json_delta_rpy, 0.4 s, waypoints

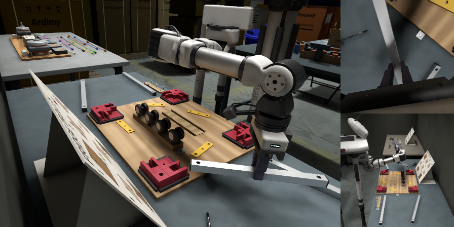R 668 351 70, 1 0 -100, -85 -52 -1, 19. Base. Camera 1132 445 420, -71 -55 -45, -63 78 5

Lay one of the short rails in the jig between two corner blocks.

{"arm": {"position": {"x": -59.9, "y": -51.2, "z": 12.5}, "rotation": {"roll": -0.1, "pitch": 0.5, "yaw": 31.2}, "grip": 0.00}}
